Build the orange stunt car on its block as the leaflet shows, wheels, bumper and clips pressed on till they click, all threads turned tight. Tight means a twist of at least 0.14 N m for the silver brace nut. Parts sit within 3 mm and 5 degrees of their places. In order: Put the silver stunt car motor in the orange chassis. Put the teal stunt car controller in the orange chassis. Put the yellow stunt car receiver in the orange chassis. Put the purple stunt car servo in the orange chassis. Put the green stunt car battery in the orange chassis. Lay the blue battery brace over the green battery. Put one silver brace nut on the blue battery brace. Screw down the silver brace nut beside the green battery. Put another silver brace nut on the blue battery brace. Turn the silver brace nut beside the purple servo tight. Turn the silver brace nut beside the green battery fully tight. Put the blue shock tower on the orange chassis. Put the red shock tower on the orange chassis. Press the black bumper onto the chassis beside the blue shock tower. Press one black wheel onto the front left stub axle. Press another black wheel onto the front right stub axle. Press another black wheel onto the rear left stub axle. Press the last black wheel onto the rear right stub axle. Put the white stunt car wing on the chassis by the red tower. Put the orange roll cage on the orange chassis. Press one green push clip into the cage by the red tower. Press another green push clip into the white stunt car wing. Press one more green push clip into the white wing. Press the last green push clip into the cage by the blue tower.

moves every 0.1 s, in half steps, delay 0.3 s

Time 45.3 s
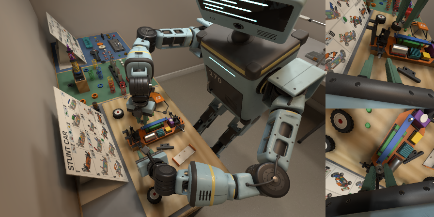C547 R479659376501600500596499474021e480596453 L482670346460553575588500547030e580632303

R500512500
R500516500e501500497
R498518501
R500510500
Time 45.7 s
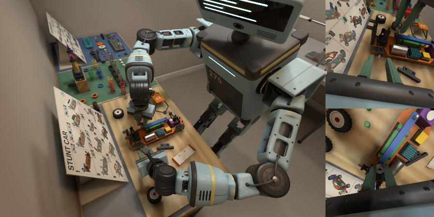C547 R479663376500600500597500474021e480599452 L482670346460553575588500547030e580632303

hold
hold
R500504500500538500500
R500504500500578500500
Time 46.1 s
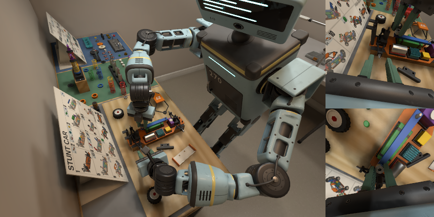C547 R479666376500600500597500474021e480599452 L482670346460553575588500547030e580632303

R500504500500600500500
R500504500500610500500
R500504500500614500500e502490499
R500504500498614501500
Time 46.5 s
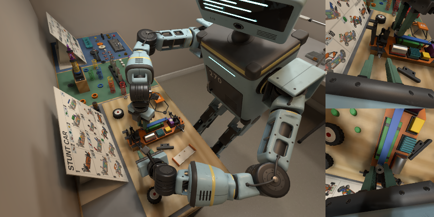C547 R479666376500600500580500440021e480599452 L482670346460553575588500547030e580632303

R500504500499614503500
R500504500500614500500
R499504498500614500500
R499504498500616500500e503486498
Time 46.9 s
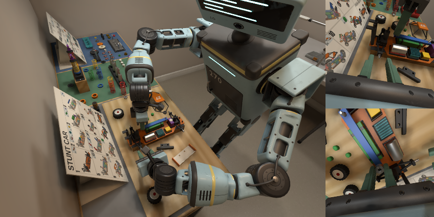C547 R479666376500600500507500400021e481597452 L482670346460553575588500547030e580632303

R499504498498616501500
R499504498498614501500
R499504498498614501500
R499504498499614503500
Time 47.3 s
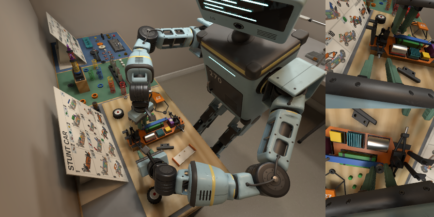C547 R479666376500600500429500430021e481595452 L482670346460553575588500547030e580632303

R499504498499614503500
R499504498498614501500e503488494
R499504498498616501500
R499504498500616500500
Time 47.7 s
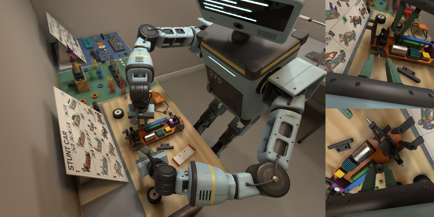C547 R479666376500600500400500507021e481593451 L482670346460553575588500547030e580632303

R499504498500614500500e506484494
R499504498499614503500
R499504498501614502500
R497504499500616500500
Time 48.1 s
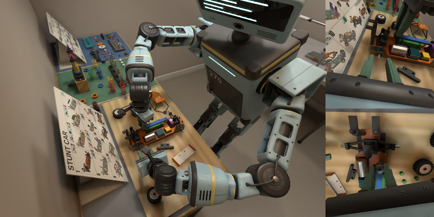C547 R479666376501600500441500581021e482591450 L482670346460553575588500547030e580632303

R498504501500616500500
R498504501500614500500e509478492
R500504500498614501500
R500504500499610503500
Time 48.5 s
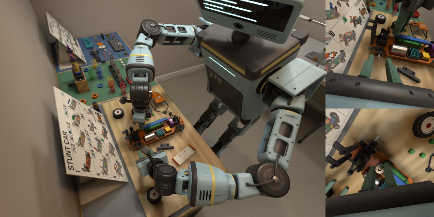C547 R479666376500600500523500597021e483587449 L482670346460553575588500547030e580632303

R500504500500590500500
R498504501500566500511
R498504501500536500500
hold
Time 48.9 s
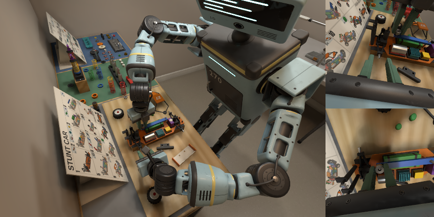C547 R479666376500600500587500549021e485583447 L482670346460553575588500547030e580632303

hold
R502498499500496500500
R502494499500480500500
R500490500500458500500
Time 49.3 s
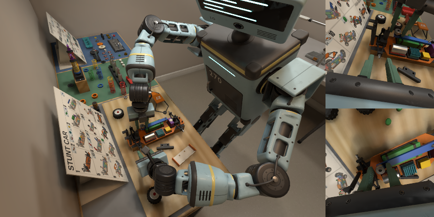C547 R479667376500600500596500528032e486582447 L482671346460553575588500547030e580632303

R500492500500426500500
R500498500500398500500
R500500500500388500500
R500500500500386500500
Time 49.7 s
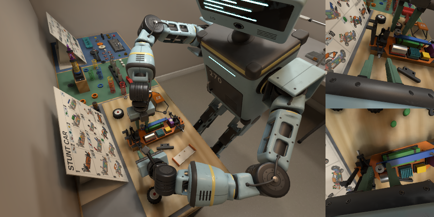C547 R479665376500600500587500550032e486582447 L482670346460553575588500547030e580632303

R500500500502386499500
R500502500502384499500
R500500500500384500500
R498500501500386500500e496510505
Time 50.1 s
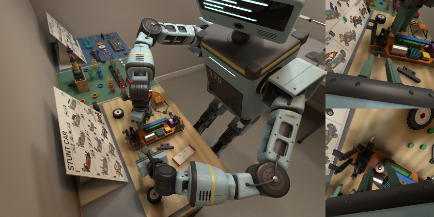C547 R479665376500600500520500598032e484586449 L482670346460553575588500547030e580632303

R500500500500386500500
R502500499500384500500
R500500500500384500500
R500500500500384500500
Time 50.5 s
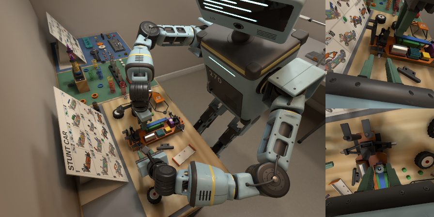C547 R479665376500600500437500578032e482590450 L482671346460553575588500547030e580632303

R498500501500384500500
R500502500502386499500e499506503
R500502500502386499500
R500500500500384500500
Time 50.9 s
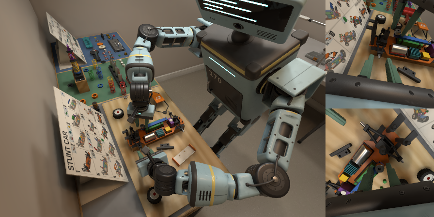C547 R479665376500600500401500512032e481593451 L482670346460553575588500547030e580632303

R500500500500384500500
R500500500502384499500
R500500500502386499500
R500500500502386499500e499506503
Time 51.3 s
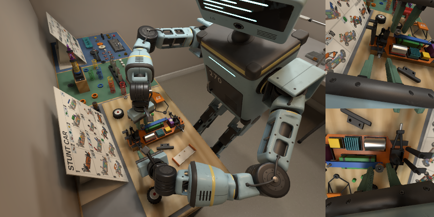C547 R479665376500600500435500424032e481595452 L482671346460553575588500547030e580632303

R500500500500384500500
R500500500500384500500
R500502500502384499500
R500504500502386499500e500504500
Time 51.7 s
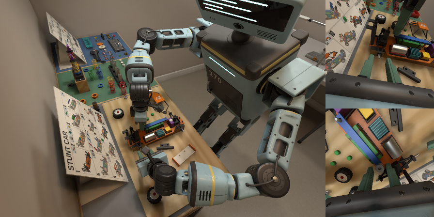C547 R479665376500600500517500401032e481597452 L482671346460553575588500547030e580632303

R500506500500390500500
R500506500500400500500
R500504500500440500500
R500502500502480499500
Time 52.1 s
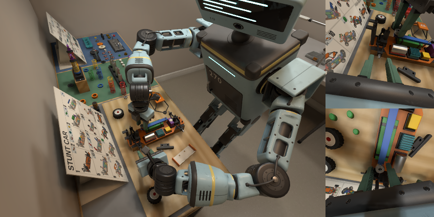C547 R479666376500600500586500450032e480599452 L482671346460553575588500547030e580632303

hold
R500500500500500500500
R500500500500500500468
hold
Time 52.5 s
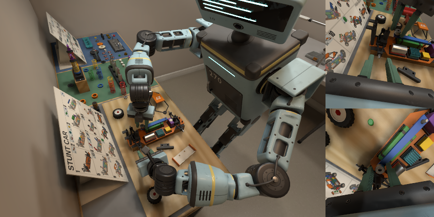C547 R479666376500600500599500485032e480600452 L482670346460553575588500547030e580632303

hold
hold
R500500500500506500500
R500500500498540501500
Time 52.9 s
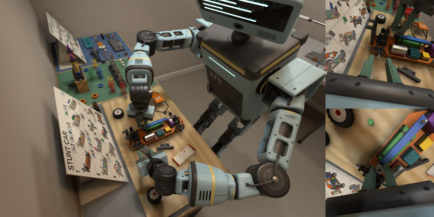C547 R479666376500600501599500485021e480600452 L482670346460553575588500547030e580632303

R500500500498576501500
R500500500500598500500e502490499
R500502500500610500500
R500502500501614502500
